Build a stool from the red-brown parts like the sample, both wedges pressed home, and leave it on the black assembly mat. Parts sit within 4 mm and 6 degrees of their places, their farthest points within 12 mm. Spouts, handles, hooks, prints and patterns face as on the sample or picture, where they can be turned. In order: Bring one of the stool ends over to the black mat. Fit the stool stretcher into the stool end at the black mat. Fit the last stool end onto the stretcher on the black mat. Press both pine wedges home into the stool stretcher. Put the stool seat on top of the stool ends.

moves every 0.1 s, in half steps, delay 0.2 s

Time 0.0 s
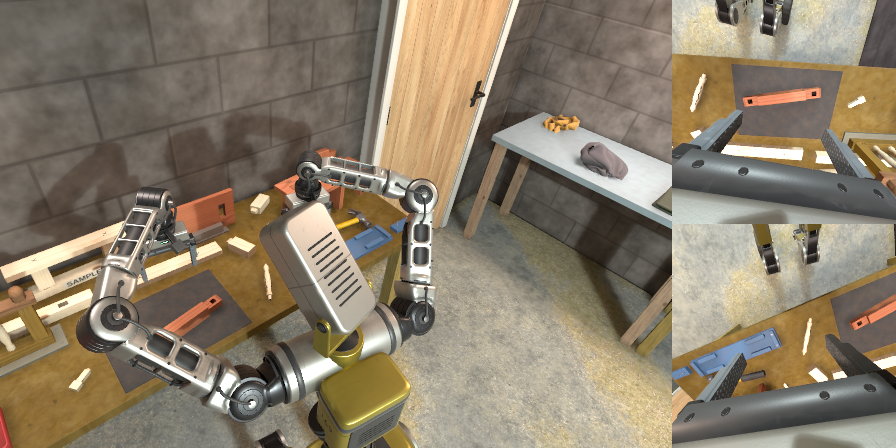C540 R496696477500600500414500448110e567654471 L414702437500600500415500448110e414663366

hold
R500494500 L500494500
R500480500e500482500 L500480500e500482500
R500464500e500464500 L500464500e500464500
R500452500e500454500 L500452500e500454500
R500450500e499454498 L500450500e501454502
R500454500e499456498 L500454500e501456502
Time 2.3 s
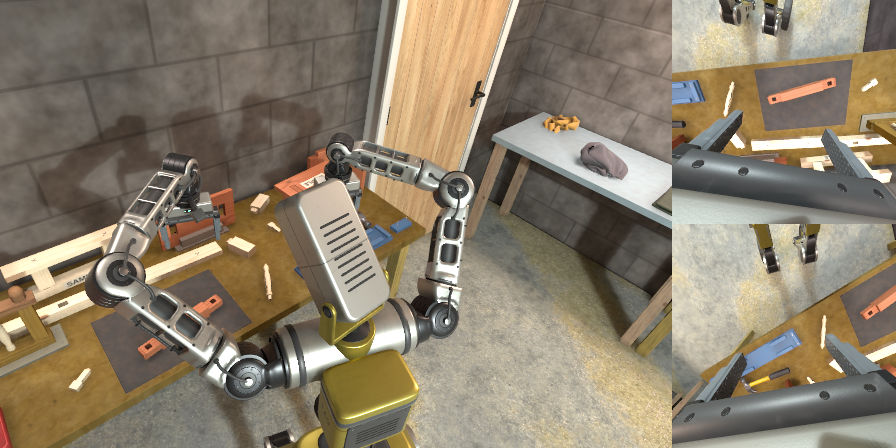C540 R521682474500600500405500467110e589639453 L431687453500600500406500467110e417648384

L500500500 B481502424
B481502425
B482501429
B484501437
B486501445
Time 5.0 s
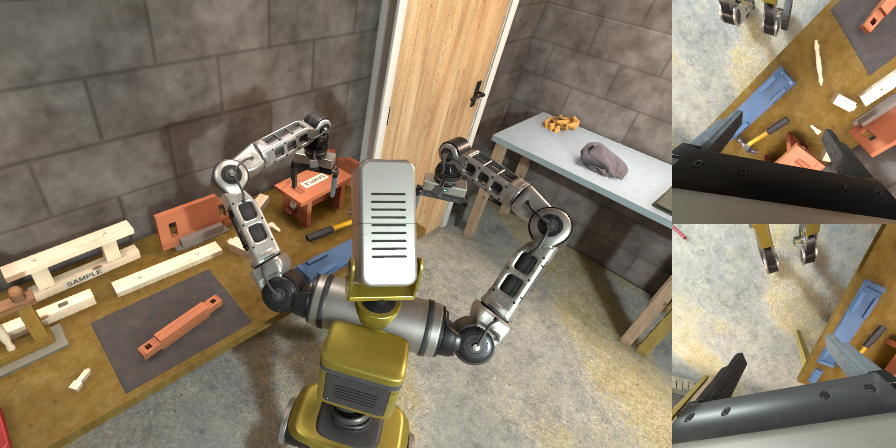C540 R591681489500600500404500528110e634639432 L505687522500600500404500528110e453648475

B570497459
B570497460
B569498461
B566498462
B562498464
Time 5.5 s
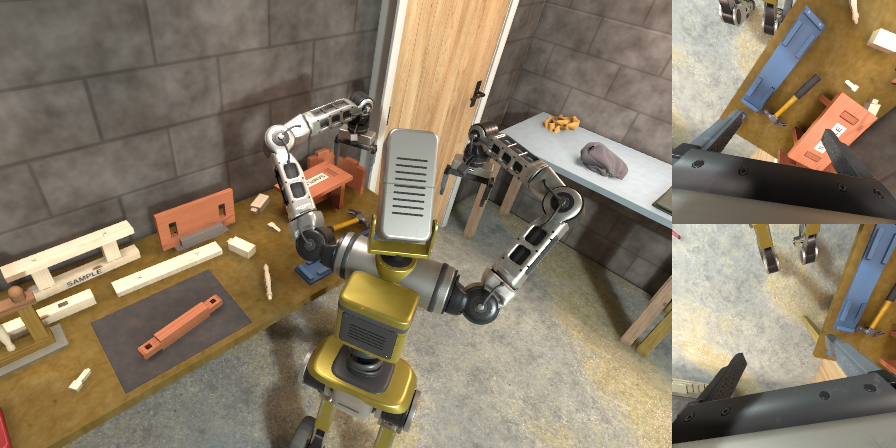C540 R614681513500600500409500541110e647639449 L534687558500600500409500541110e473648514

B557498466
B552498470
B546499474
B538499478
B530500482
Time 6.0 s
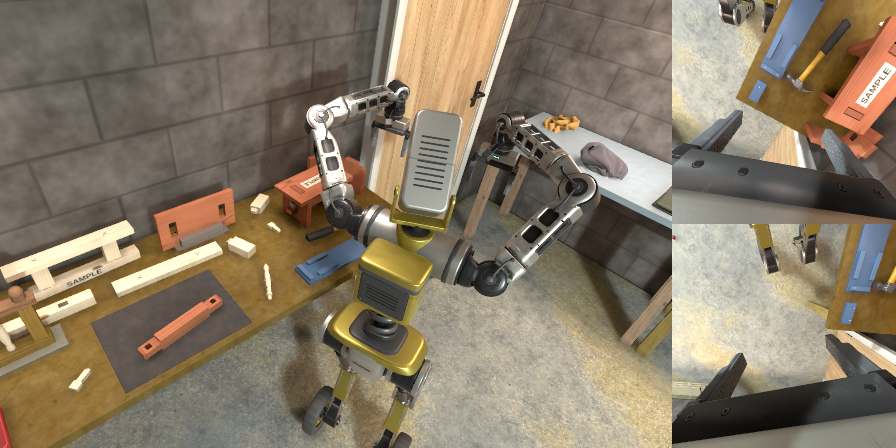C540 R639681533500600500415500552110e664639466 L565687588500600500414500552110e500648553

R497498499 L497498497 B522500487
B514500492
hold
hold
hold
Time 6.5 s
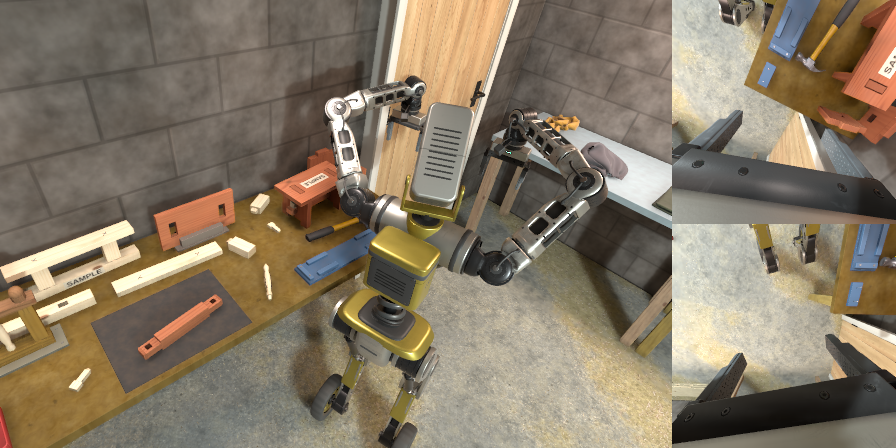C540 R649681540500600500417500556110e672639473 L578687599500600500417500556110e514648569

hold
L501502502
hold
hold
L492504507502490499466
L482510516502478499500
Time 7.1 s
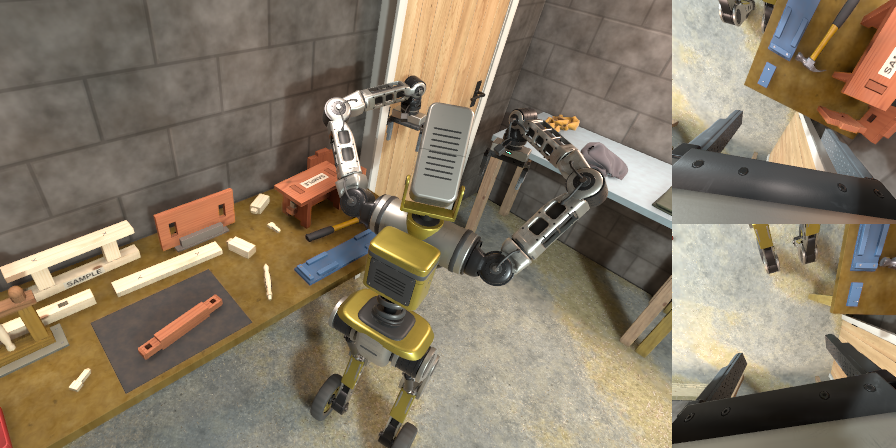C540 R649681540500600500417500556110e672639473 L577687598500600500417500556110e513648569

L473514524502470499500
L470518527503464497500
L468518528503462497500e472526507
L467518526503462497500
L468518528504462499500
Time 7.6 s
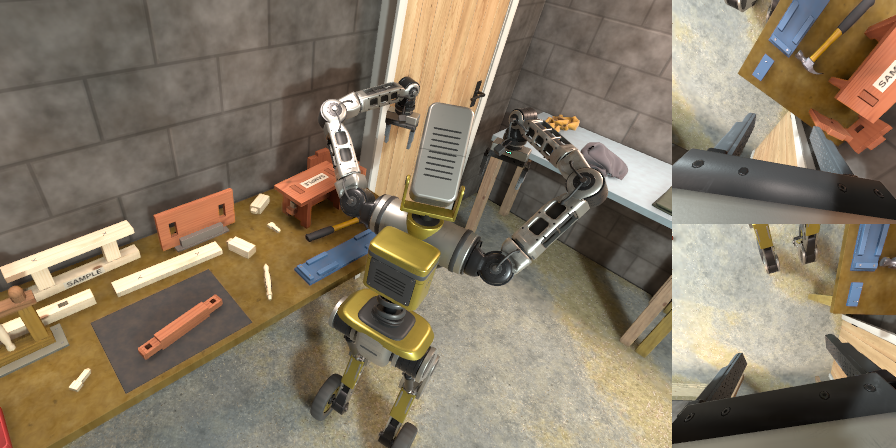C540 R649681540500600500417500556110e672639473 L572690603501600502407500538076e509651569

L468518528504462499500
L468518528503464497500e476524505
L468520528503464497500e477528507
L468520528503462497500
L468518528503462497500
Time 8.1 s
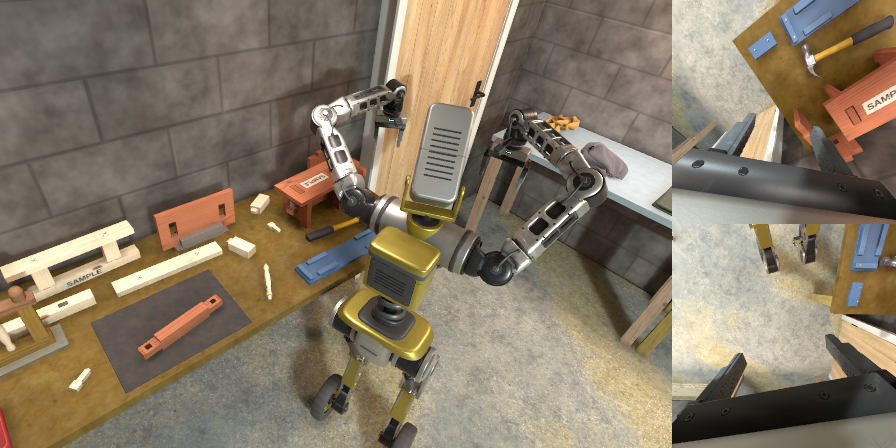C540 R649681540500600500417500556110e672639473 L563695611503600506400503500076e501659571

L468516528502462495500
L468518528502462495500e482528503
L468518528502462495500
L468520528502464495500
L468518528502464495500
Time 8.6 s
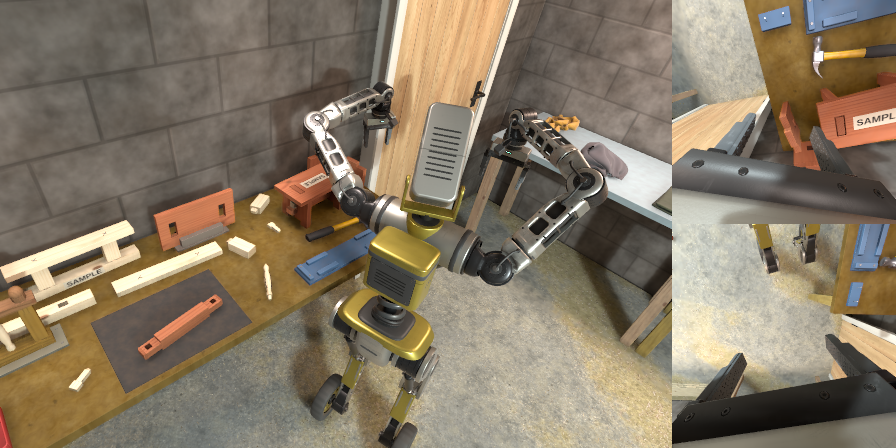C540 R649681540500600500417500556110e672639473 L554700618504600509407507465076e496665571

L468518528502462495500
L468518528502462495500
L468518528500464496500e488526503
L468518528502464495500e488524503
L468520528502462493500
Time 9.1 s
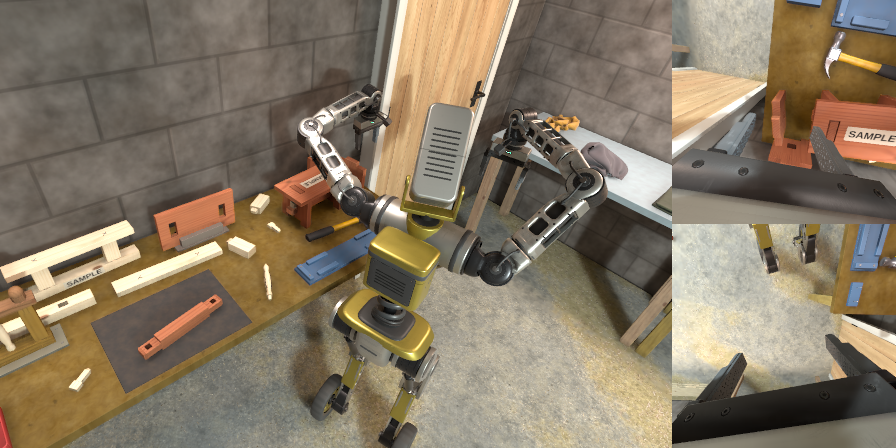C540 R649681540500600500417500556110e672639473 L545705626505599512425512435076e492670571

L470518527502462493500
L468518528502462493500
L468518528502464493500
L468520528502464493500
L468518528502464493500
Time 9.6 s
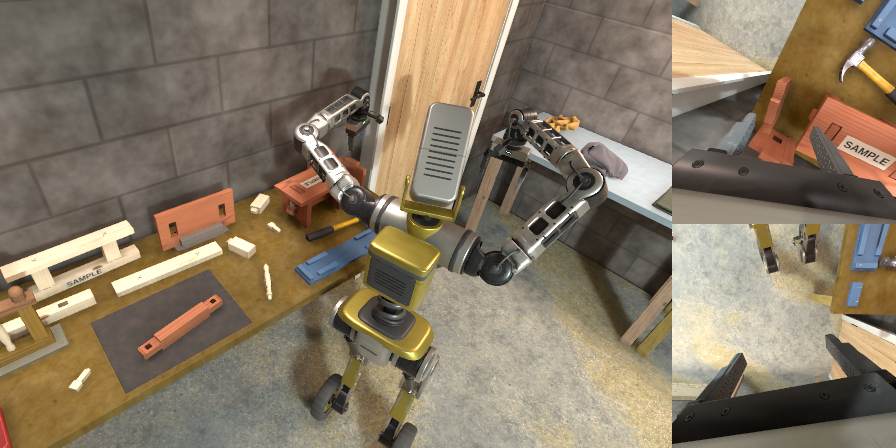C540 R649681540500600500417500556110e672639473 L537710633507599516453517413076e489675570

L468518528501462491500
L468518528501462491500
L468518528502464493500
L468518528502464493500
L470518527501464491500
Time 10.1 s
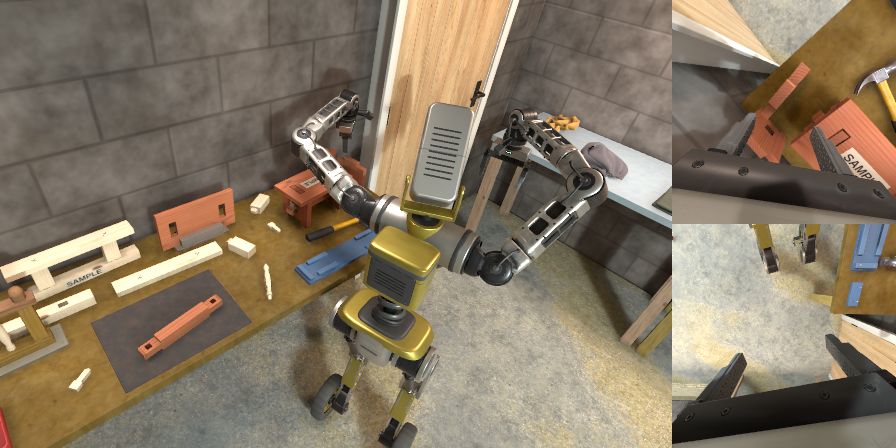C540 R649681540500600500417500556110e672639473 L529715640508598518484520403076e488677570

L468518528500464489500
L468518528501464491500
L468518528501464491500e503514507
L468518528501464491500e502516506
L468518528500462489500
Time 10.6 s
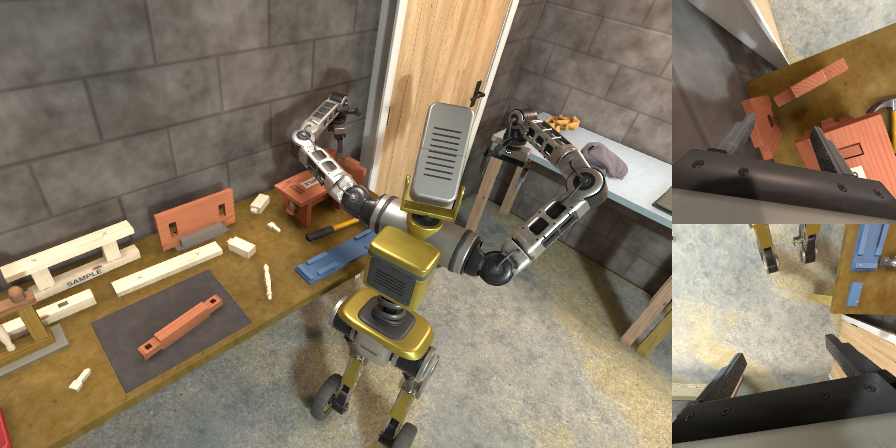C540 R649681540500600500417500556110e672639473 L520720648509597522519520404076e487680570

L468518528500462489500
L470518527500464489500
L472516526501468491500
L476512520499474492500
L482508514500480494500
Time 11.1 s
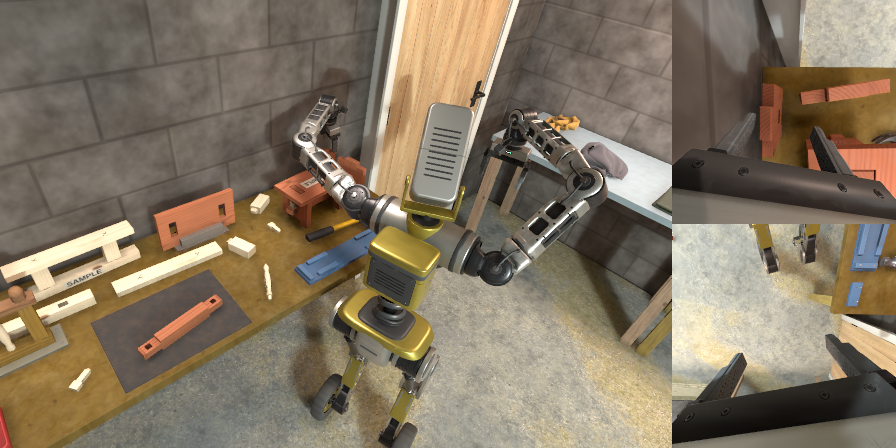C540 R649681540500600500417500556110e672639473 L511725655511596525552516416076e489682572

L490506508
L497502503500496500500
hold
L500500500500500500500
hold
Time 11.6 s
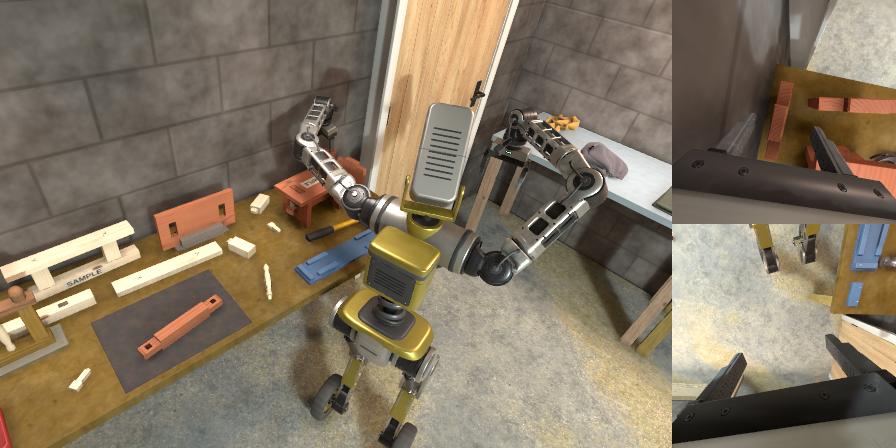C540 R649681540500600500417500556110e672639473 L507727658511596526565513425076e490682573

hold
L503524501
L504550500500502500500
L503566501
L500564500
L500554500
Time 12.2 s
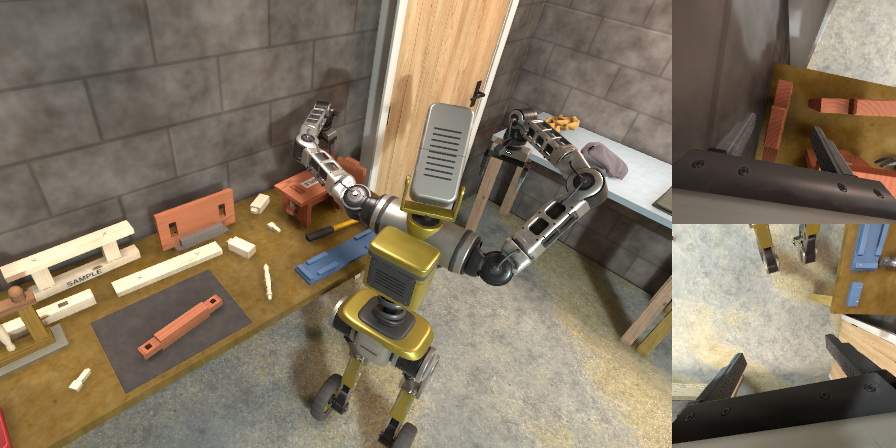C540 R649681540500600500417500556110e672639473 L508736659511596526565513425076e490685573

L500544500
L500534500
L500526500
L500512500
hold
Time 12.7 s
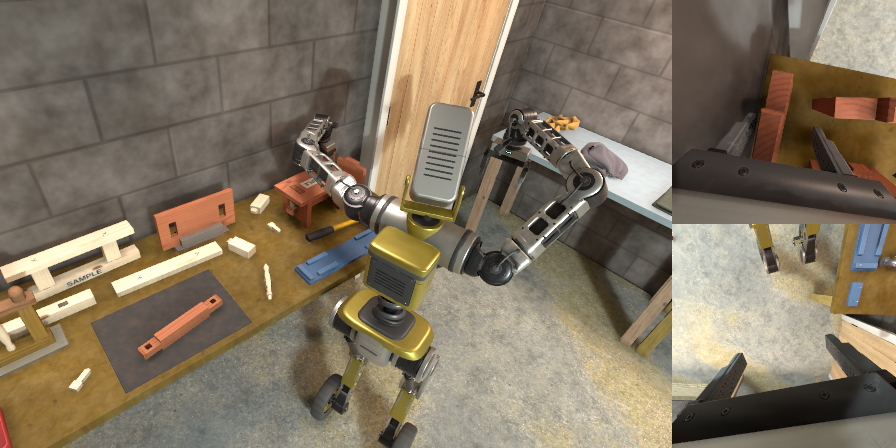C540 R649681540500600500417500556110e672639473 L508747659511596526565513425076e489688573

L500500500
L500500500500500500460
L500500500500500500460
L500500500500500500460
L500500500500500500464
hold
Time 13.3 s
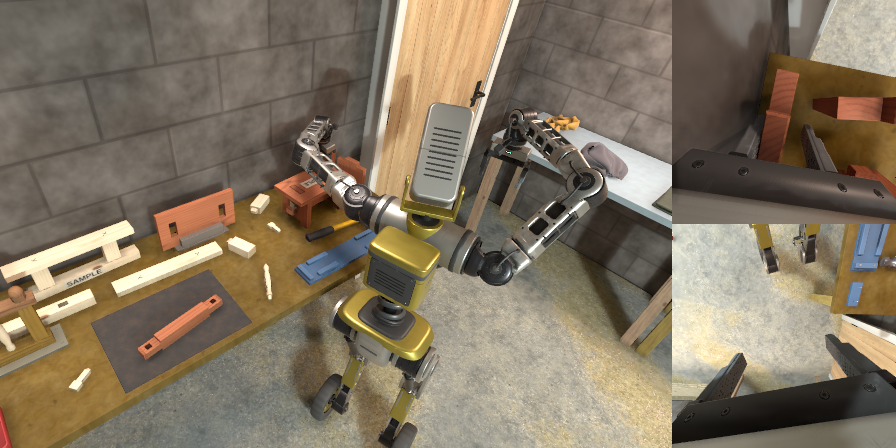C540 R649681540500600500417500556110e672639473 L508748659512596526565513425036e489688573

hold
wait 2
R487514510501510504460 L500470500
R471530520504520505460 L500436500
R461544526505528507460 L502408499e503468497
R454550531506534509475 L500394500e508464499
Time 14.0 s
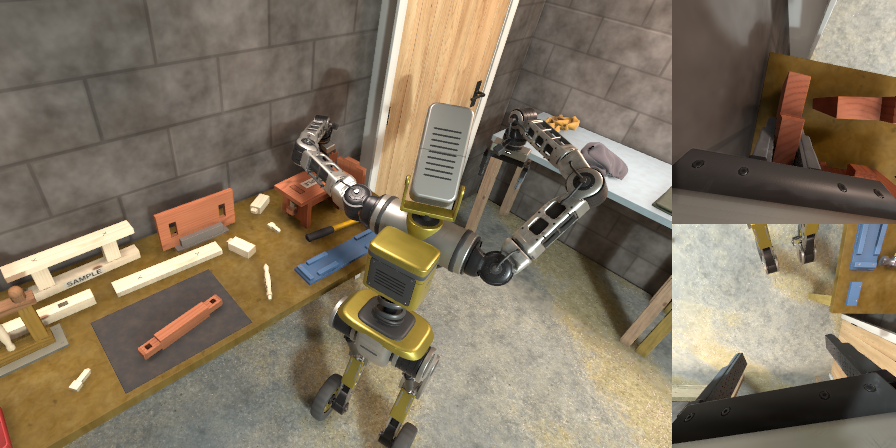C540 R648682540499600501419499559110e672639473 L508746659511596526565513425022e489688573

R453554534506536510500 L500386500e514464503
R451554534504536511500 L502388499
R450554532505536513500 L507390497
R450554532505536513500e483502528 L516392492
R451552534503536514500e478502530 L532402477
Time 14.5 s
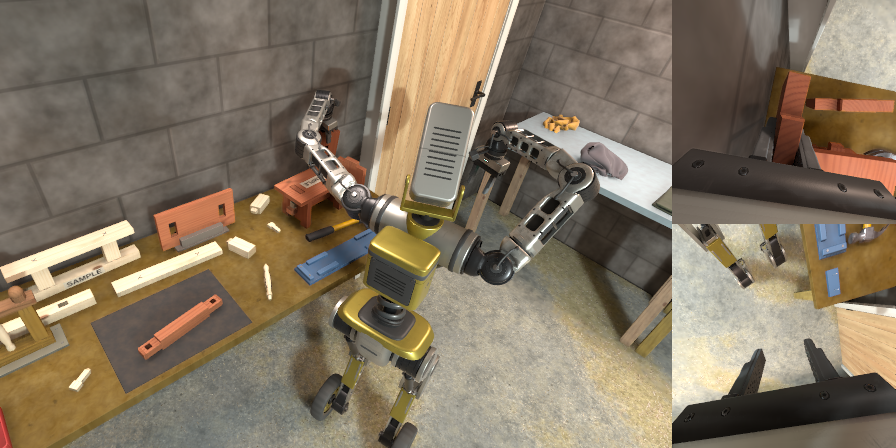C540 R634697550491599507444490582055e669640481 L508715658512596526565513425022e494677574

R451552534503534512500 L551416465
R451552534503534514500 L572442452
R451552534503536514500 L585464443
R452552532501536514500 L590484439e483494485
R450552532500534515500 L589496437
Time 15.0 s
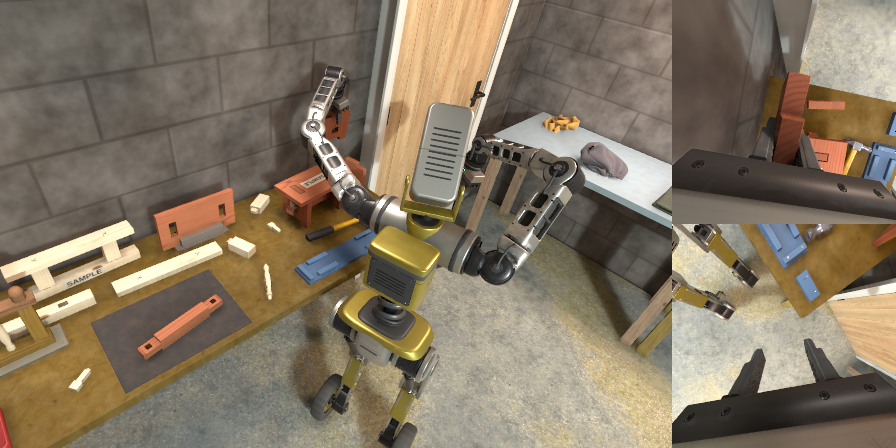C540 R622710558483598513472483594055e664641488 L519694651511596526565513425022e495670573

R451552534500534515500 L591502436
R451552534500534515500 L594502437
R452552532500534515500e465514537 L592500438
R454548531500532515500e466516535 L586500440
R463538525499526513500e473516530 L571500451
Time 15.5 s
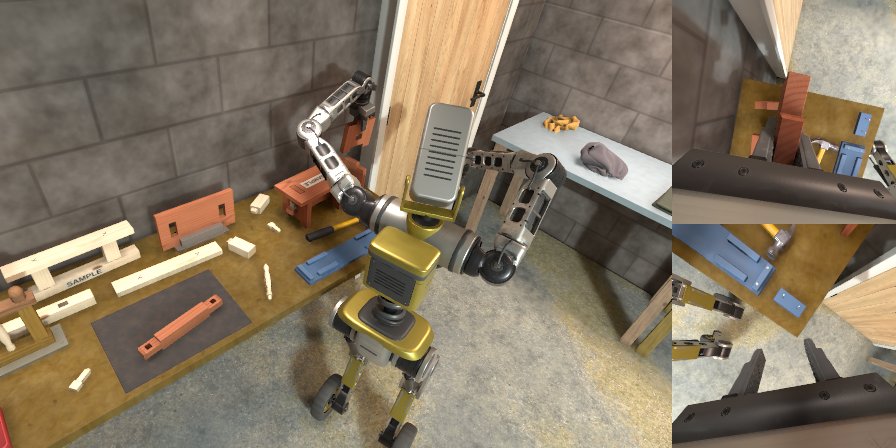C540 R609725567476595519506482598055e657646499 L543692635511596527565513425022e493669571

R473528519500518511500e482514520 L553500464
R487516510e491508510 L529500480
R496504501501502502500e497502503
R500498500
hold
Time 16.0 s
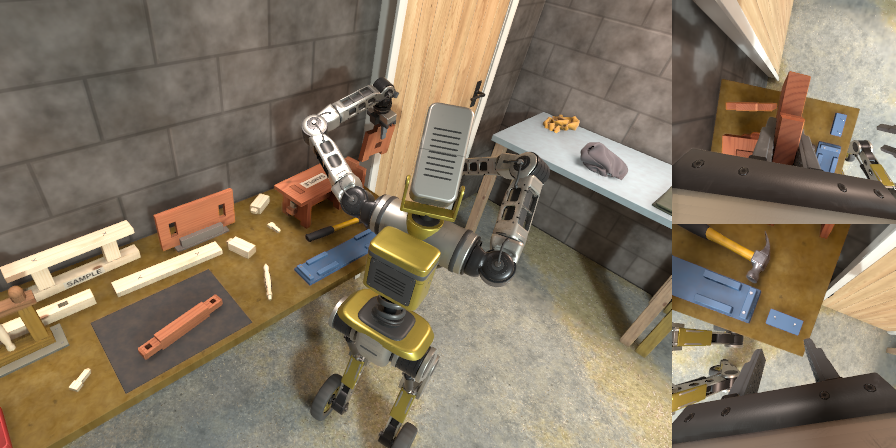C540 R600734573470592524528485595055e650649506 L559693623511596526565513425022e497666572

B499500501
B494500506
B486500516
B475499529
B465499541
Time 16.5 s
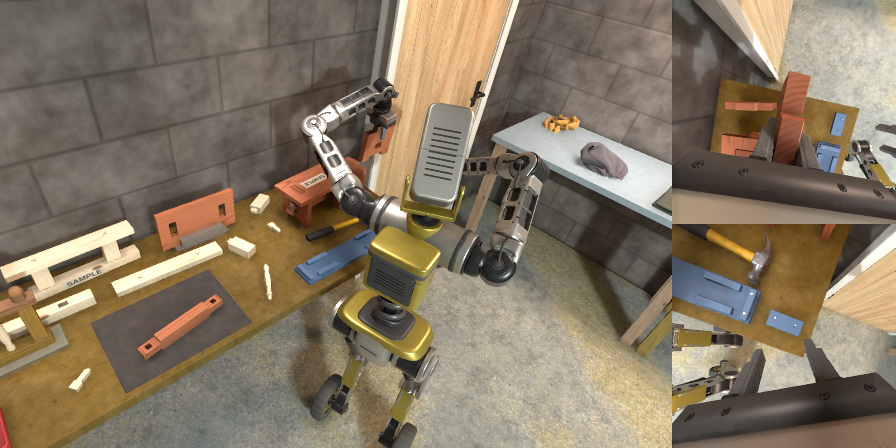C540 R599734573470592524528485595055e650649506 L558693623511596526565513425022e496666571

R497498497 L495496498 B456498552
B448497560
R497500499 L497498497 B442496567
R499500498500500500500 B438496572
B435496576
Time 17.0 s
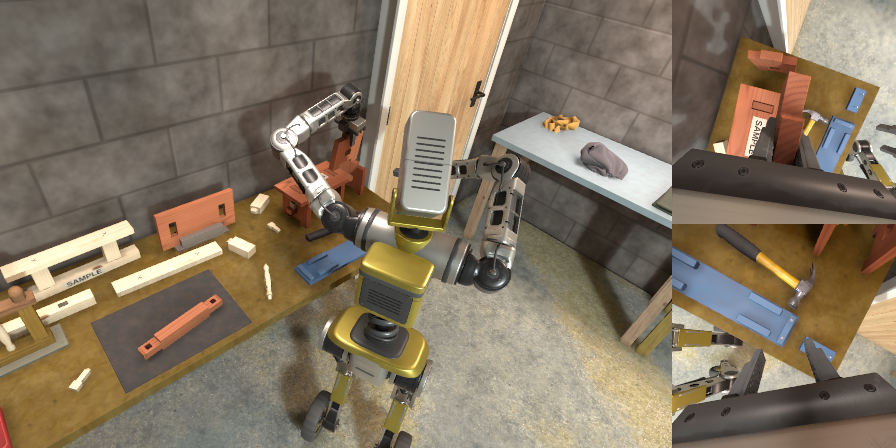C540 R568734556466592518509485598055e628649498 L519693597506596528578513439022e464666529

B434495578
R499498498 B434495578
L501496497501500502500 B436495575
L502498499 B440496570
B445497564
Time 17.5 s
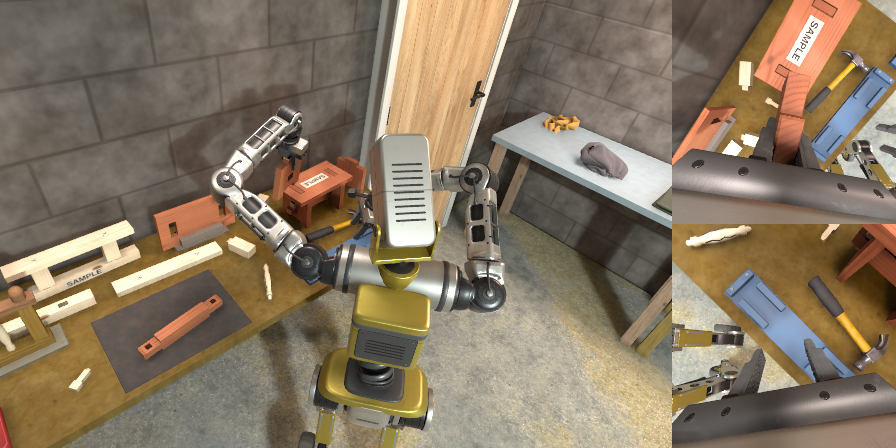C540 R532734523463592508483485597055e607649485 L474693550499596529591513461022e440666476

B452497556
B460498547
R503500503 L503498503 B470499537
B479500525
B490500512
